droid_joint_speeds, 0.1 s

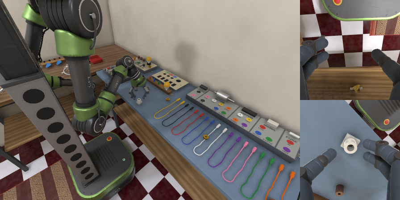R joints -30 -19 133 -37 -98 -119, 348 -143 857, -2 2 -100, -74 67 3, 42, tips 0 -31 145, 12 28 146, -12 29 146. L joints 0 -41 104 -5 -103 -6, 93 230 625, 0 0 -100, -99 12 0, 69, tips 0 44 145, 12 -42 147, -12 -42 147. Torso joints 600. Base. Camera -30 -709 1413, 48 58 -65, 77 -64 0

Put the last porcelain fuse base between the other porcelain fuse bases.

[0.00, -0.02, -0.11, 0.01, 0.10, 0.08, 0.73, 0.000, 0.016, 0.000, 0.000, -0.015, 0.000, 0.000, -0.015, 0.000, 0.00, 0.00, 0.00, 0.00, 0.00, 0.00, 0.44, 0.000, 0.000, 0.000, 0.000, 0.000, 0.000, 0.000, 0.000, 0.000, 0.000, 0.000, 0.000, 0.00]
